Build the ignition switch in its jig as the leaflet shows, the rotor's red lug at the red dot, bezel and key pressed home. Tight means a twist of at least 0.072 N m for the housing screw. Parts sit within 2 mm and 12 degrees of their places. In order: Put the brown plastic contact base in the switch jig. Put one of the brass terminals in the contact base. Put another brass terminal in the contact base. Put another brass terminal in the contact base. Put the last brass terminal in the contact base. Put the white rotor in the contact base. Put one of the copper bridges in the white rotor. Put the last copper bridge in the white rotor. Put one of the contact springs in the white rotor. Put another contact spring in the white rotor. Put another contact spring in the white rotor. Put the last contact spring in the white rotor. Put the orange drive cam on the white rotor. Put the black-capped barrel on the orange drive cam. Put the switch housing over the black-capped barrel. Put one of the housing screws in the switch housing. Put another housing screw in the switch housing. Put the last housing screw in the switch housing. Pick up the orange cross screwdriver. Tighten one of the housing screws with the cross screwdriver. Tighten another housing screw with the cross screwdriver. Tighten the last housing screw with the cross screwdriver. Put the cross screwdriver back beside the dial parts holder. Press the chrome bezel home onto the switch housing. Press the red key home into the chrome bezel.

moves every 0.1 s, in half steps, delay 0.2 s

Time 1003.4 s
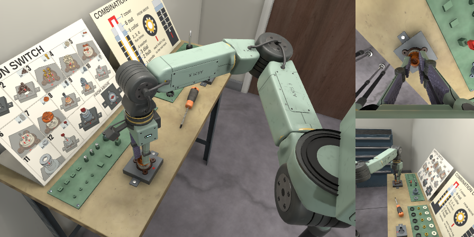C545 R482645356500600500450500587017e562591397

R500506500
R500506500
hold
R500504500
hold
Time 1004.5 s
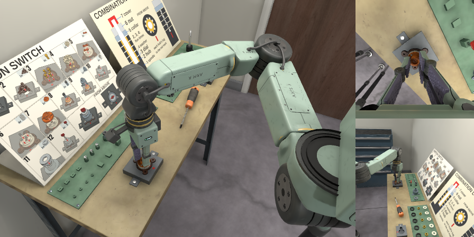C545 R482646356500600500450500587020e562592397

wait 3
R500488500
R496476502
R483468515
R464466530
R439478548
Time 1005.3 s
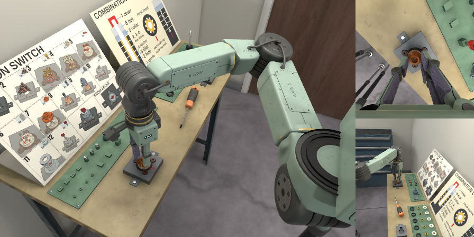C545 R482643356500600500450500587027e562590397

R422492561
R414500569
R412500572
R416506567
R427512559502502502500
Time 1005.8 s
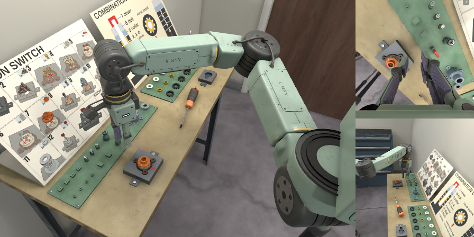C545 R466639369501600499450501587027e552589396

R450524539
R471530524
R489524509
R496510502
hold
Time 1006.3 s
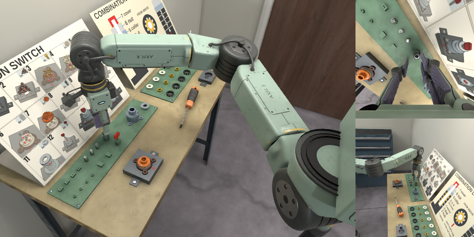C545 R451643381501600500451501587027e540592393

hold
R500508500
R500516500
R500518500
R500516500
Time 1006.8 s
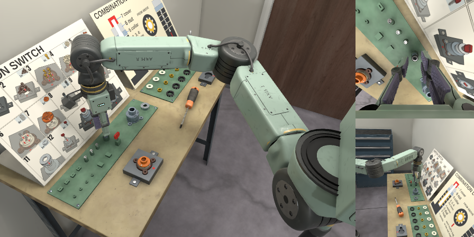C545 R450645382500600500451500587027e540592393

R500512500
R500508500
R498504500
hold
R500502500
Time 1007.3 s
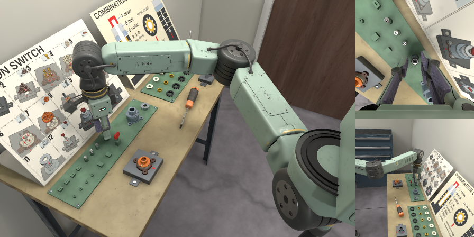C545 R450649382500600500451500587027e540594394

hold
hold
hold
R500498500500500500473
hold
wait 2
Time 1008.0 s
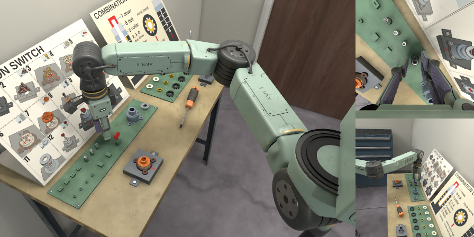C545 R450649382500600500451500587027e540594394

hold
hold
hold
hold
hold
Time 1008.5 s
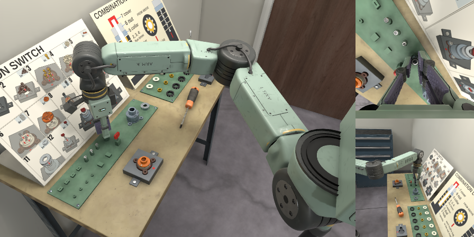C545 R450649382500600500451500587013e540594394

hold
R500492500
R500480500
R504460496500504500500
R513448489500508500500
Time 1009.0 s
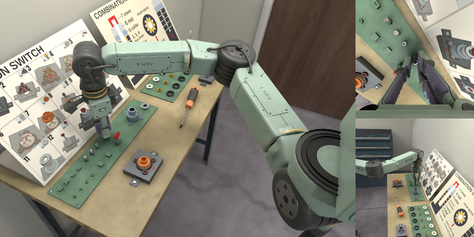C545 R450648382500600500451500587013e540594394

R532446474500516500500
R552450461500524500500
R567464448500532498500
R574480439498536498500e553482507
R580492435498538498500e559490508
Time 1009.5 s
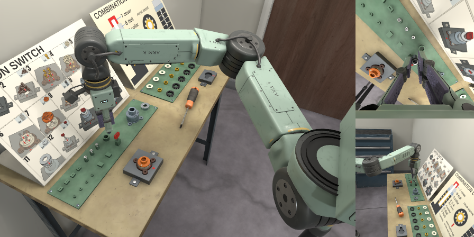C545 R456636377499600501460499592013e545587394

R580498437498536498500
R573504443498530498500
R561508450498524498500
R544516463498514500500
R527522478500508500500
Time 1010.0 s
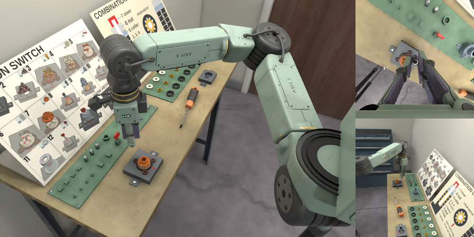C545 R476634361500600501490499599013e559583395

R511518489
hold
R500500500
hold
hold
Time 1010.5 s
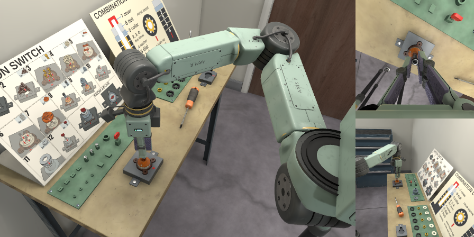C545 R482637356500600501497499600013e563583395

R500504500
R500508500
R500510500
R500510500
R500510500
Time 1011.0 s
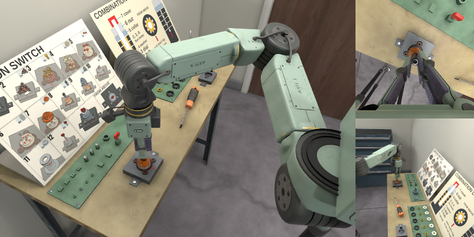C545 R482638356500600500497500600013e563584396

R500510500
R500508500
R500506500
R500504500
R500504500
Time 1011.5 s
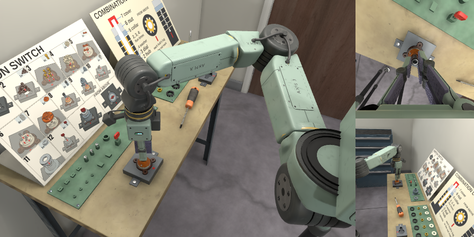C545 R482641356500600500497500600013e563585396

hold
R500502500
R500502500
hold
hold
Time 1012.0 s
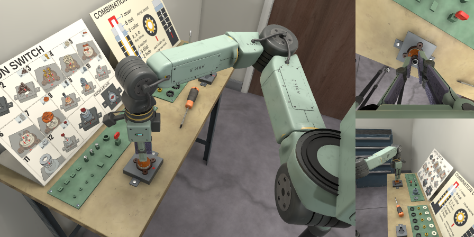C545 R482642356500600500497500600013e563585396

R500500500498502500510
R500498500498502500509
R500498500500500500500
hold
R500500500
hold
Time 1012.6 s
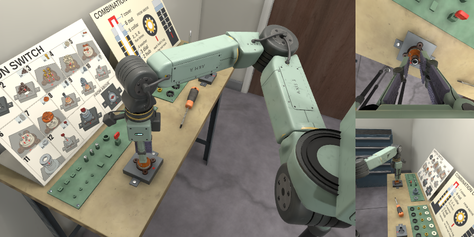C545 R482641356500600500498500600022e563585396

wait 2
R500488500
R498476504
R493466522
R487468545500500500515
R478478573500502500500
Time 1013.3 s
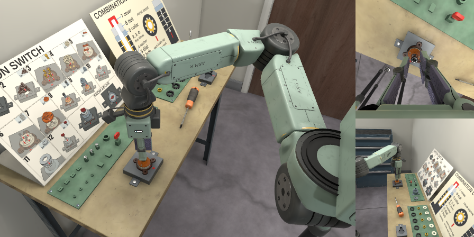C545 R482638357500600500498500600022e563584396

R474492592
R470500604
R471500608500502500500
R469500610
R469502608502502500500
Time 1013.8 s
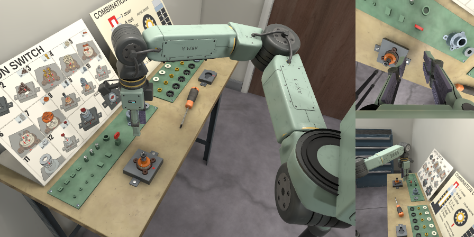C545 R476634378500600499499501600037e564585396

R472512596
R477522582
R483532557
R492536529
R497526510
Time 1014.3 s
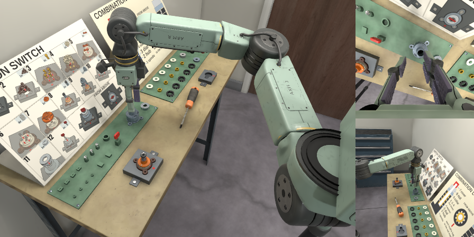C545 R469637403501600499500501600037e559588396

hold
hold
hold
R498510498
R498520498
R498524498
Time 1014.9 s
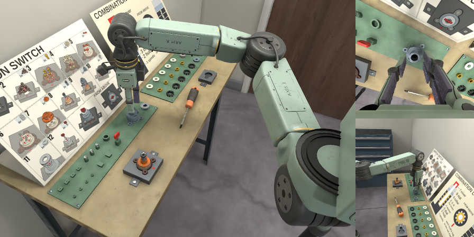C545 R469641405500600500500500600037e558590397

R500520500
R500514500
R500510500
R500506500
R500504500
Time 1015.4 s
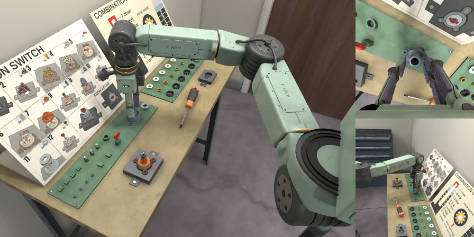C545 R468646405500600500500500600037e558592397

hold
hold
hold
R500500500500502500463
hold
hold
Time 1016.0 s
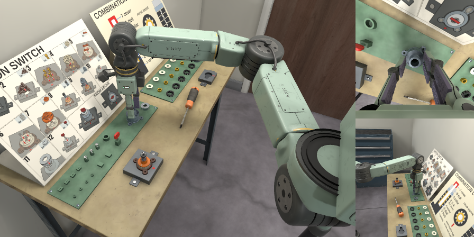C545 R468647405500600500500500600037e558593397

hold
hold
hold
hold
hold
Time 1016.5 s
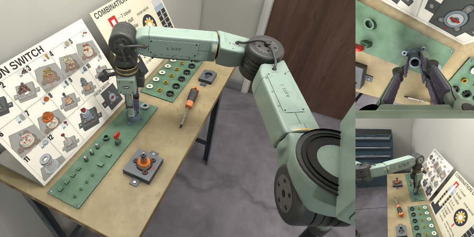C545 R468647405500600500501500600023e558593397

hold
hold
R500490500
R500478500500498500500
R502458496500496500500
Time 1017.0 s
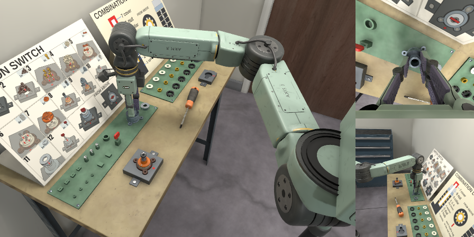C545 R468647405500600500501500600023e558593397

R503442486500494500500
R510430465500488500500
R516430441500484500500
R525446418500480500500
R528468406498476500500
